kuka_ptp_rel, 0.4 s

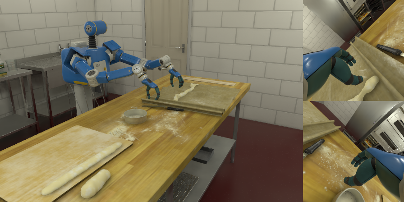R joints 65 40 -42 67 45 -69 35, 777 -201 145, 7 -1 -100, 100 -3 7, 48, tips 15 15 124, 21 78 125, 4 78 125. L joints 66 25 -29 58 32 -72 27, 793 138 145, 6 -1 -100, -100 3 -6, 48, tips 15 -15 124, 21 -78 126, 4 -78 125. Torso joints 649. Base. Camera 1660 -1690 739, -49 81 -34, 86 51 -1

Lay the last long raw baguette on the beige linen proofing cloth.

R: PTP_REL {A1 0.18, A2 -0.24, A3 -0.12, A4 -0.22, A5 -0.13, A6 -0.05, A7 0.06}
L: PTP_REL {A1 -0.06, A2 0.09, A3 0.10, A4 -0.17, A5 0.15, A6 0.18, A7 -0.20}
L: GRIP(48.2)
SET_base({forward 1.0, left -122.3, turn_left -0.01})
